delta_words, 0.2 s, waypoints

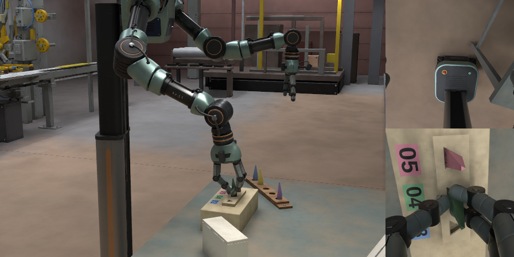R 114 480 1423, 17 98 7, 93 -13 -35, 0, tips 0 -8 145, 12 8 146, -12 7 146. L 404 290 2065, 0 100 0, -4 0 -100, 126, tips 0 75 145, 12 -74 147, -12 -74 147. Base. Camera 1395, 0 20 98, 100 0 0

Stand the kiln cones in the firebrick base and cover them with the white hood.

R right 0 tipaway 0 open 2t500497500i500503500m500503500 L right 0 tipaway 0 B500500501
